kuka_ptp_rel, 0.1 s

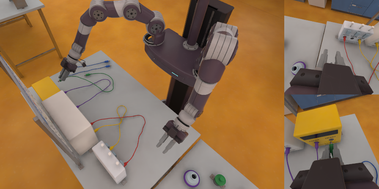R joints 36 56 23 74 -65 -28 36, 588 -458 111, 73 0 -69, -1 -100 -1, 13. L joints 23 20 39 116 -25 -42 3, 474 290 185, 74 0 -68, 0 -100 0, 28. Torso joints 778. Base. Camera 745 424 966, -42 -42 -80, -73 68 2

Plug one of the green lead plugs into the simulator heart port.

R: PTP_REL {A1 -0.09, A2 0.31, A3 -0.22, A4 -0.26, A5 -0.19, A6 0.11, A7 0.30}
R: GRIP(0.0)
